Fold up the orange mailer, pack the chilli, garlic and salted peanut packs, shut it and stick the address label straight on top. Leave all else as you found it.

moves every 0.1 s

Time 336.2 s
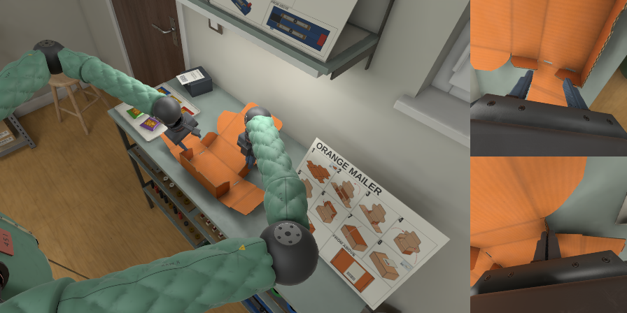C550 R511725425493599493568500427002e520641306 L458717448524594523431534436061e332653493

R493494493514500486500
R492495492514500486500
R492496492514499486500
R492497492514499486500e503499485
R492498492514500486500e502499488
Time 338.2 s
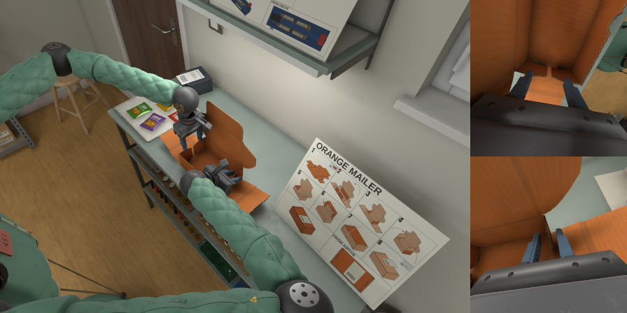C550 R500725415560557556568500427030e525649282 L458720448500600501427500432062e339654491

R499496500499500500500
R495480496496500504500
R491463491493500509470e502472495
R492462486493499512500e501469485 L499505499499500500500e506505498
R496471482494498514500
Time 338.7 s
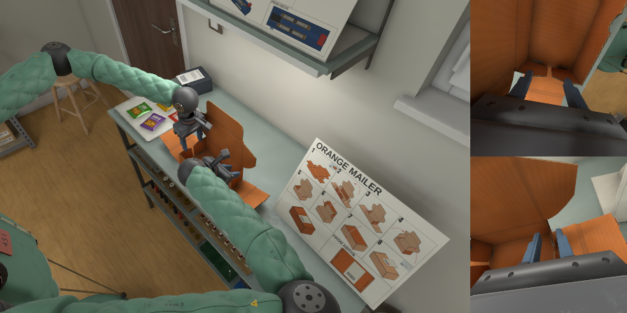C550 R497714412553567552568502427020e525640277 L458720448500600501427501432061e339654491

R505479473496497516500
R514483466499496518500
R520490466500496518500e496495443
R523495469499496517500e495495449
R526499474499496517500e494498457
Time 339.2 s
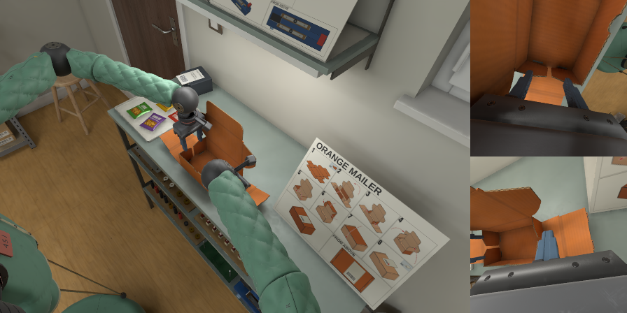C550 R504707396527581552570521432000e523634249 L458720448500600501427501432062e339654491

R528503477500496518500e493502465
R529506480500496517500
R530506481500496517500
R527509483500496517500
R523514484499496517500
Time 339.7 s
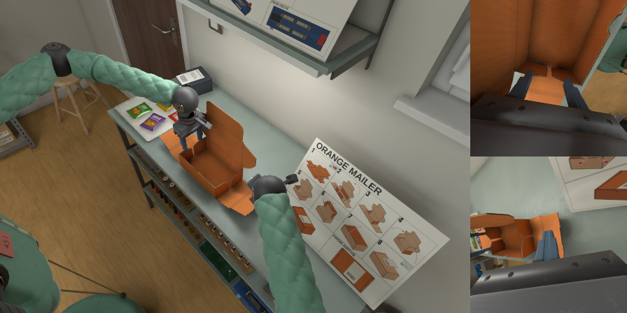C550 R520711385496584553564543437000e519637232 L458720448500600501427501432062e339655491

R521520486499497517500
R518523488500497516500e501518503
R509516492500498510500e502511507
R502504497
R498499500
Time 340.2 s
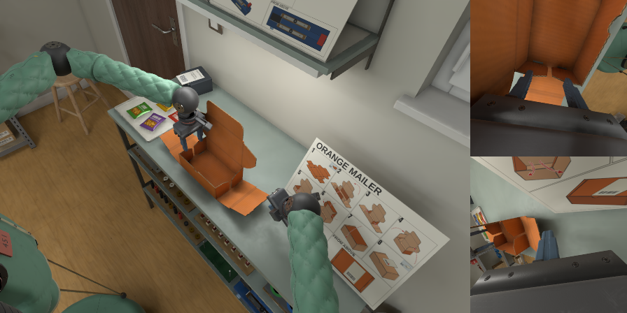C550 R528720380475581552556556439000e519643230 L458720448500600501427501432061e339654491

hold
hold
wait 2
R499499501
hold
hold
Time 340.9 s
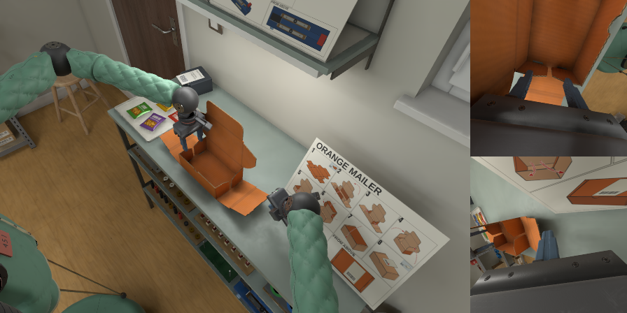C550 R528719380475582552556556439000e519643230 L458720448501600501427501432061e339654491

hold
R491515504505500504500 L498505500499500501496
R485529508509500509500
R482524512509500509500 L498505500500500501500
R482503517508500506520
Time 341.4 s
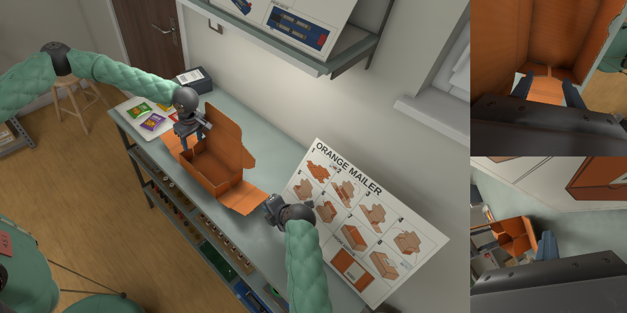C550 R523728384467573561550568446000e519651231 L458720448500600501427501432057e339654491

R482489517508501506500
R484483515509502507540e501509506
R485483513508502504500
R484485515505503500500
R481488519503504498500
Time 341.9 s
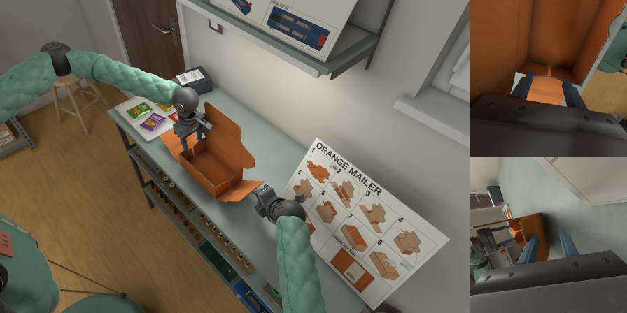C550 R515721392466562570543577453040e519653232 L458720448500600501427501432057e339654491

R478490523502504498500
R476494524500503496500e507490526
R477495523499503495500e508481530
R478496522498504494500e508477534
R477498522497504492500e507478538
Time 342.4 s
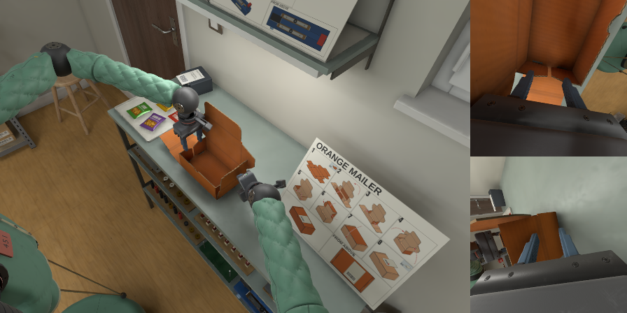C550 R504719405476565572546573449040e522644244 L458720448500600501427501432057e339655491

R478497522495503490500
R479500520493503489500
R482504516491503487500
R484507514490503484500
R489510510490503483500
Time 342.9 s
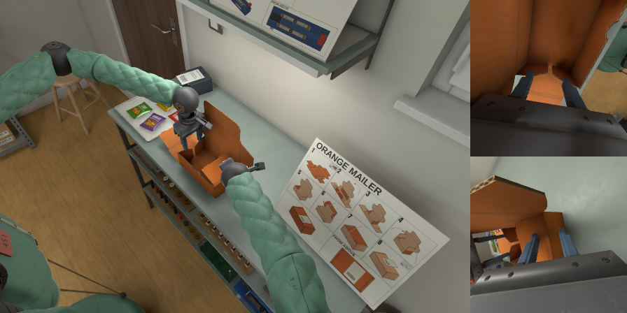C550 R495720414497578562558552437040e525633262 L458720448500600501427500432057e339654491

R493513505490504483500e500495540
R498514501490503483500
R499515500490502482503
R499516500490502482500
R499516500490502482500
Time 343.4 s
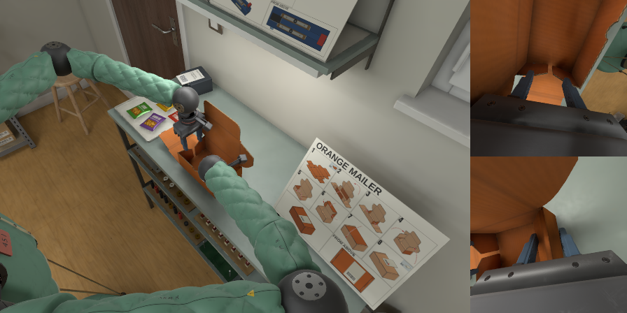C550 R494727415526584548567521428043e524631280 L458720448500600501427500432057e339654491

R499513499490502482500e494496544
R499509499491501483487
R501504497493500489500
R503502495496500494476
R504500493498501498500
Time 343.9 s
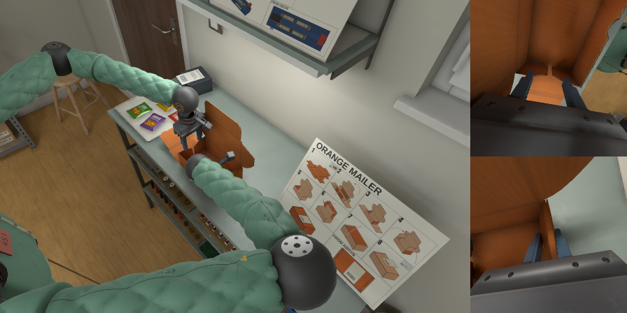C550 R495731415543582539568499427024e522628293 L458720448500600500427500432057e339654491

R505500493498501499490
R505501493498500499490
R504501495
R504502496498501499491
R503502496498501499492
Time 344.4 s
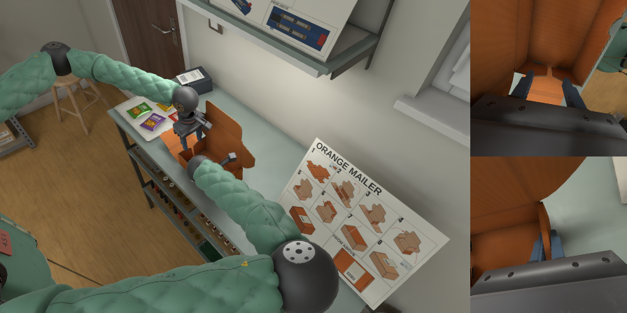C550 R496730413543582538568499426009e523628291 L457720448500600500427500432057e339654491

R501502498498500499495
R501502499498500499495
R501501499499500499495
R501501498
hold
hold
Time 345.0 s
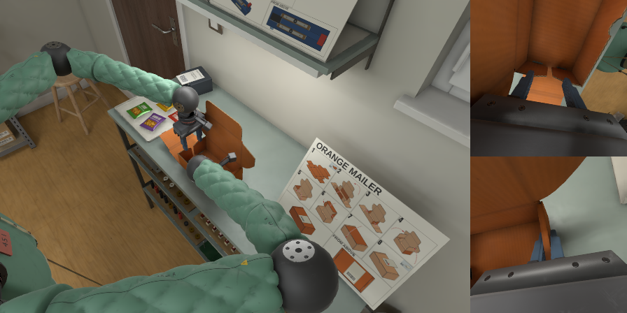C550 R496730413543582538568498426009e523628291 L457720448500600500427500432057e339654491

R501502498499500500510
hold
R500501499
R499503499
R499506500e499504508
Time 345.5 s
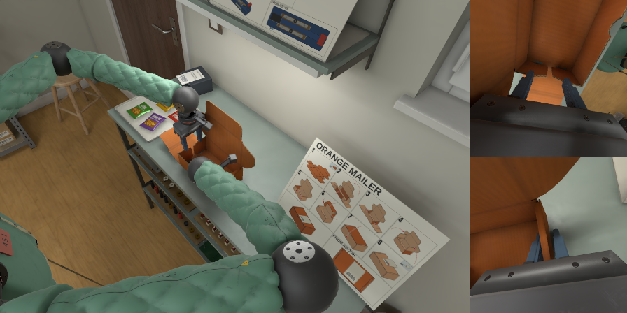C550 R496733412543582537568498426019e523629292 L457720448500600501427500432057e339654491

R499508500500500499490
R499509500
R500513499500500500500
R501515498
hold
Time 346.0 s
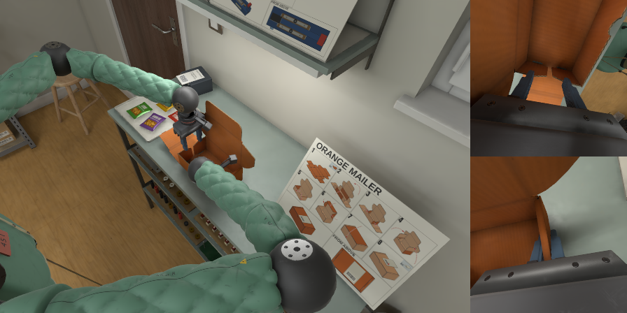C550 R496734413541583536568498427010e523629293 L457720448500600500427500432057e339654491

R502513499501500498503
R502512499
hold
hold
hold
hold
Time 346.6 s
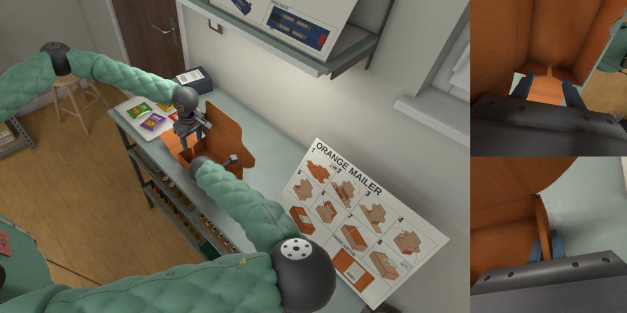C550 R496734412540585535568498427013e523629293 L457720448500600500427500432057e339654491

R503506500 L491486506500492500460
R502502500 L485470513500482500460
R502501500 L488471511500467500460
L494486503500453500465e499500500
L498498498500447500500e504503499
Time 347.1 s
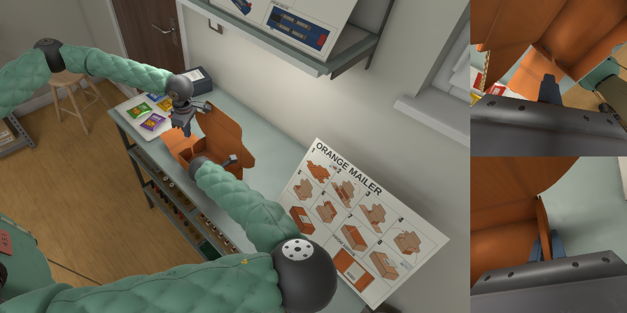C550 R496734412542583536568497427013e523629292 L453712453500600500474500403000e334651493

L498498500500448499500
L492496508496462497500
L485493516492479494500
R500503500 L480494522491486492500
L481495523491488492500e460507503
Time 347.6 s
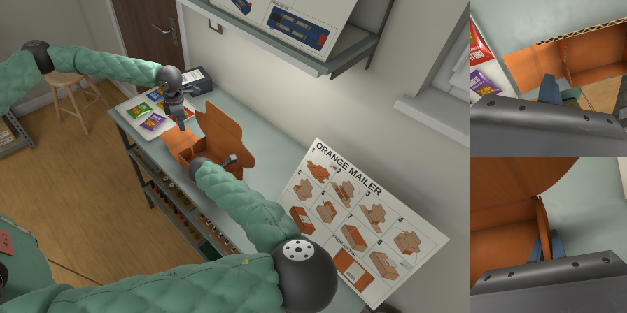C550 R496734412542583536568497427013e523629292 L447710460510599491528488405000e321654494

L482497521491488492500
L484497520491488492500
L484499520491488492500
L485499519491488492500
L485502519491488492500
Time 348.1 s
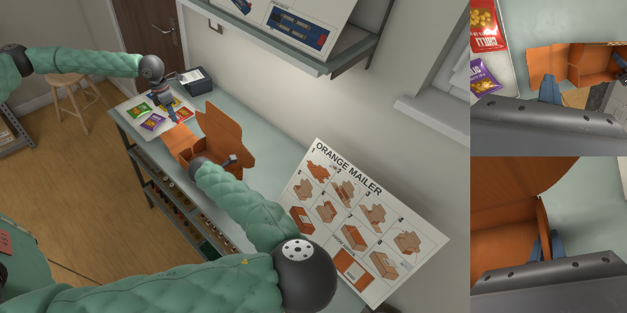C550 R496734412542583536568497427013e523629292 L439709472527594478545468417000e299658494

L486506519492488492500
L486512519492488492500
L487514518491488492500e473511494
L488518519491488492500e475510494
L490518517492489492500
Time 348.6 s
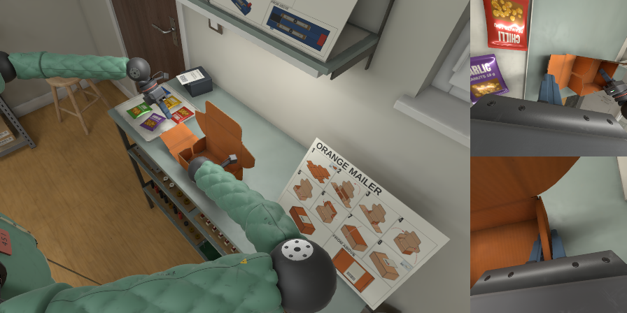C550 R496734412542583536568497427013e523629292 L432717483546584472555448435000e281662491

L493512510495493495500
hold
hold
hold
hold
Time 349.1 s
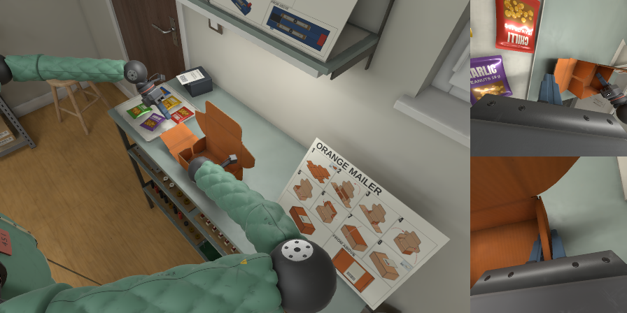C550 R496734412542583536568497427013e523629292 L430719484550582471556444439000e277664490

hold
L500499498
L501499498
hold
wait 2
R499503500502501498500 L504519496495500495500
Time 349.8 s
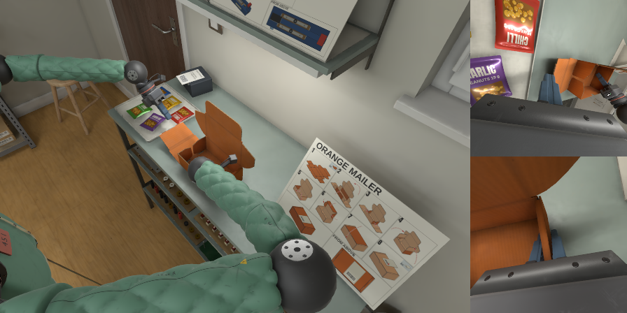C550 R496734412542583536568497427013e523629292 L431720484550581471556444439000e277664490

R498503501e498505511 L508537492491500491500
R497503501501501498500 L512529487491500491500
L515505483493500493520
L516485482493500492500e510508500
L515476481492499491540
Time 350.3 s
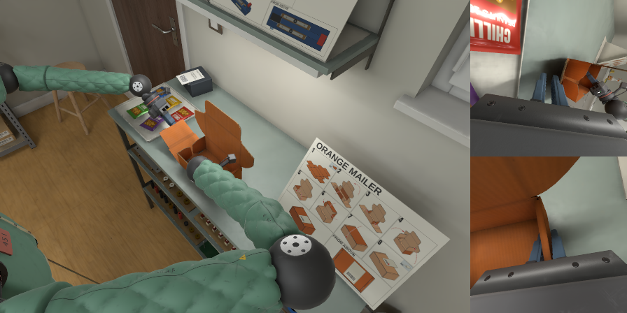C550 R495734413543583536567497426013e522629293 L438726477562567459546427450023e279673489

L514478482496497493500
L514484482500497496500
L518487480502497497500
L521491476502496498500
L523496473504496499500
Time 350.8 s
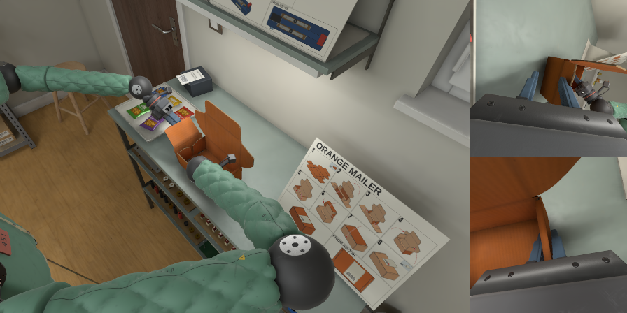C550 R495733413543583536567497426013e523629293 L447718467569562463543423453040e282673489

L523499473506497501500e528497506
L523499474507497502500
L522501473508497503500
L523503474511497505500
L519500479513497506500
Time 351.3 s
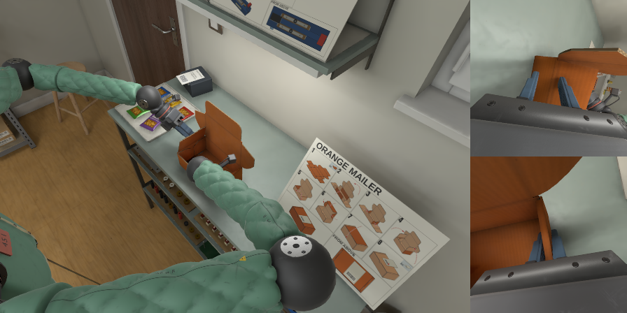C550 R495734413543583536567497426014e522629293 L458718455568570476550433445039e296671492

L515504481515496508500
L513507483517496508500
L509510488518497509500
L504512494518497509500
L500513498518497509500e533497499
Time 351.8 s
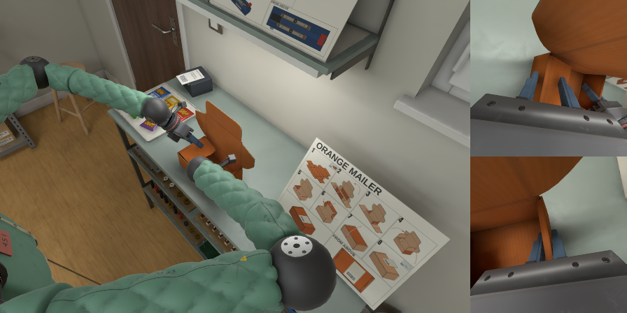C550 R495734413543583536567497426014e522629294 L463723449557582504561460432041e312669493

L500516499518497509500e532498499
L500517499518498508500e533501497
L500515499518499508503e533502496
L500512499519499509500e534500496
L499509500518499508490e532497496
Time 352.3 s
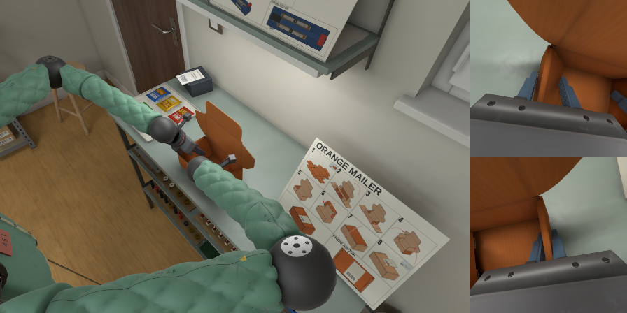C550 R495734413543583536567497426014e522629294 L463730449545583533567493426043e328668491

L497505502512499506500e521498497
L495501504505499503476
L494499505502500502500
L495500503501500502490
L495500504501500502490
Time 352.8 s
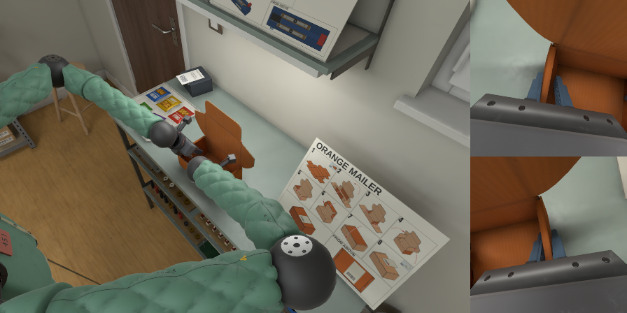C550 R495733412543583536567497426013e522628294 L462731451543582539567501426022e330667491

L496500503501500502490
R500499500500500500500 L501499498500500500500
hold
L501500498501500501500
hold
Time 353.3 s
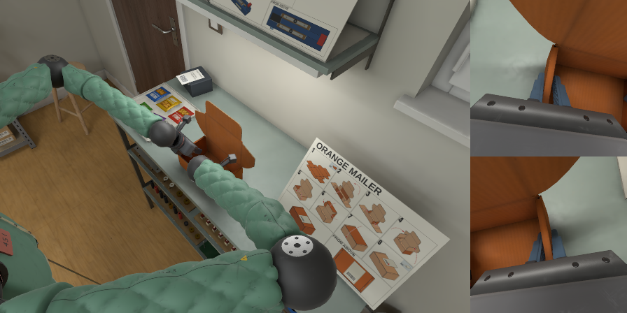C550 R495733413542583535567497426013e522628293 L462731451543581539567500426018e330667491

L500500498501500501495
R501500499501500499500
R503502498502500498500 L500501498502500503500
R504504497502500497500
R503504497
L500501499501500503490
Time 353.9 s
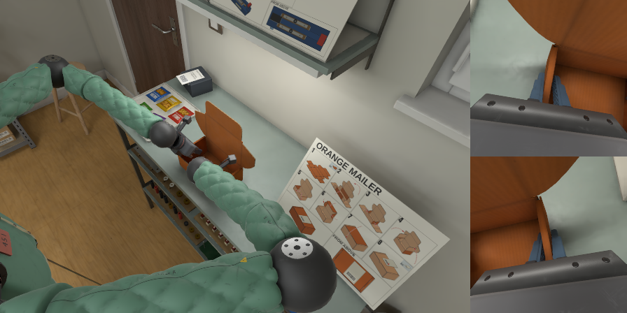C550 R496733412544582536567497426013e523629293 L462731451542581539567501426017e331667491

R502504498502500499500
L500501499501500502494
L501501498501500502495
hold
L500502498
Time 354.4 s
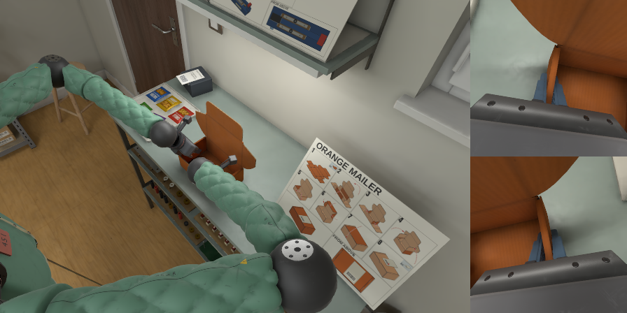C550 R496733412544582536567497426014e523629292 L461731451542582540567502425009e331667491

L500504498501500501510
L500506498
L500510498
L500507500501500501491
L500511500
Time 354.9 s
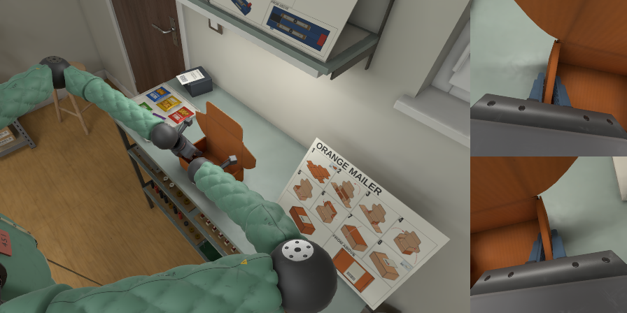C550 R497733412544582536567497426014e523629292 L461733450541582539566503425019e331668491

L500514500
L500516501e504507498
hold
hold
hold
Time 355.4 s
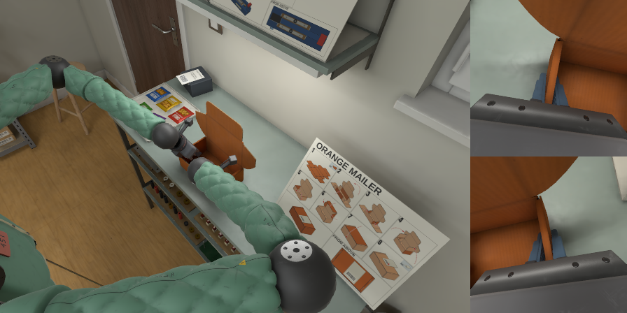C550 R497733412544582536567497426014e523629292 L461734450539584538567503426012e332667491

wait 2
L502507500503500497500
L502501500
L502495500
L502490500504500497488
L501490499
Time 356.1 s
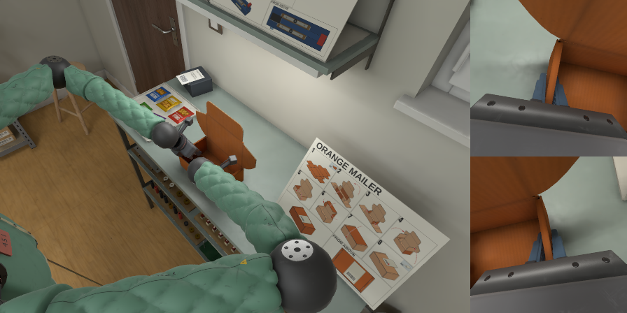C550 R496733412544582536567497426014e523629292 L461733450539583539567503426011e332667491

hold
hold
hold
R501504500
L501498499501500499510
L501499499
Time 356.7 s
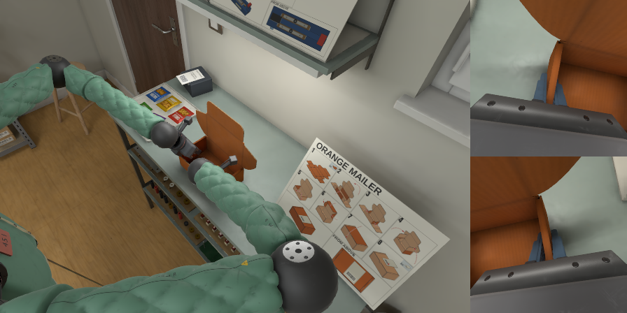C550 R497733412544582537567498426014e523629291 L461732450540583540567503426009e332667491

L500499499
L500501499
L500504500
L500507500501500500491
L499509500e505504498
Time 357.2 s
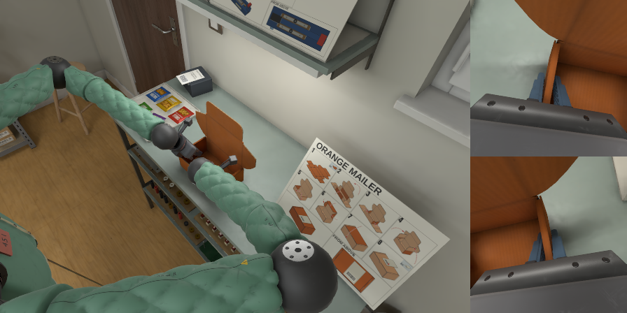C550 R497733412544582537567497426014e523629292 L462733450540582540567503426019e332668491

L499513500
L500517499
hold
hold
hold
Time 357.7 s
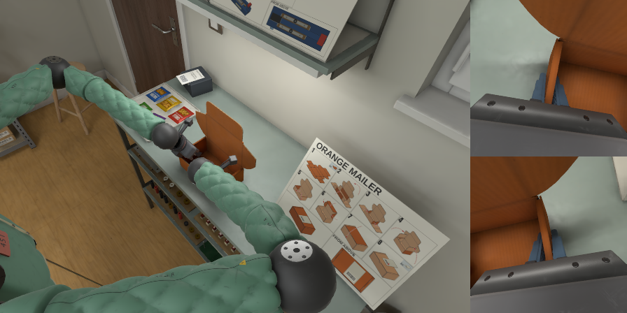C550 R497733412544582537567497426014e523629292 L461734450539584539567503426013e332668491

hold
hold
L501507501
L501500501
L501495500
L501491500503501497494
